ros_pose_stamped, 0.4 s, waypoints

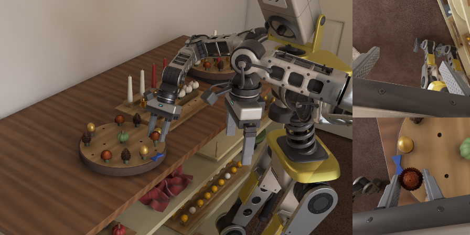R 409 -144 91, 29 30 -91, 72 -70 0, 39. L 296 341 356, 0 0 -100, 0 -100 0, 110. Base. Camera 608 1184 914, -17 -86 -49, -98 18 3
right_pose: {position: {x: 0.4093, y: -0.1438, z: 0.0908}, orientation: {x: -0.899, y: -0.381, z: -0.197, w: 0.084}}
right_gripper: {position: 0.0394}
left_pose: {position: {x: 0.2956, y: 0.3410, z: 0.3558}, orientation: {x: -1.000, y: 0.000, z: 0.000, w: 0.000}}
left_gripper: {position: 0.1100}
base: {forward: 0.0000, left: 0.0000, turn_left: 0.000}

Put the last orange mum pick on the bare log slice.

right_pose: {position: {x: 0.4090, y: -0.1438, z: 0.0679}, orientation: {x: -0.900, y: -0.378, z: -0.200, w: 0.085}}
right_gripper: {position: 0.0297}
left_pose: {position: {x: 0.2956, y: 0.3411, z: 0.3557}, orientation: {x: -1.000, y: 0.000, z: 0.000, w: 0.000}}
